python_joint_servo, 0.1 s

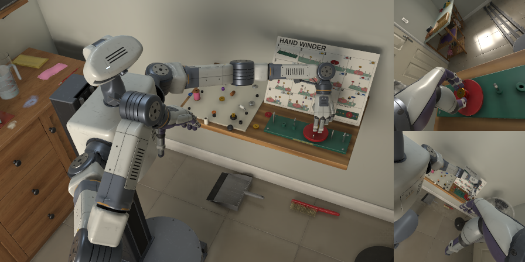R joints -67 130 126 118 -49 89 -172, 299 -118 458, -1 0 -100, 18 98 0, 96, tips 15 -12 123, 21 106 124, 4 106 125, -13 107 122, -28 104 102. L joints 69 43 -52 31 100 -90 -93, 626 452 59, 0 0 -100, -25 97 0, 24, tips 15 -26 124, 24 -65 125, 6 -65 125, -10 -43 56, -22 -42 51. Torso joints 694. Base. Camera 680 -744 1186, -32 64 -70, 93 36 -9
right.servo_j([-1.162, 2.265, 2.202, 2.060, -0.847, 1.547, -3.005])
right.gripper.move(0.096)
right.move_thumb(0.015, -0.012, 0.123)
right.move_index(0.021, 0.106, 0.124)
right.move_middle(0.004, 0.106, 0.125)
right.move_ring(-0.013, 0.107, 0.122)
right.move_little(-0.028, 0.104, 0.102)
left.servo_j([1.201, 0.758, -0.909, 0.544, 1.740, -1.579, -1.625])
left.gripper.move(0.024)
left.move_thumb(0.015, -0.026, 0.124)
left.move_index(0.024, -0.065, 0.125)
left.move_middle(0.006, -0.065, 0.125)
left.move_ring(-0.010, -0.043, 0.056)
left.move_little(-0.022, -0.042, 0.051)
torso.move(0.694)
base.move(0.000, 0.000, 0.000)

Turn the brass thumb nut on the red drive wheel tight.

left.gripper.move(0.033)
left.move_thumb(0.015, -0.022, 0.124)
left.move_index(0.023, -0.070, 0.125)
left.move_middle(0.006, -0.071, 0.125)
left.move_ring(-0.010, -0.040, 0.060)
left.move_little(-0.022, -0.041, 0.055)
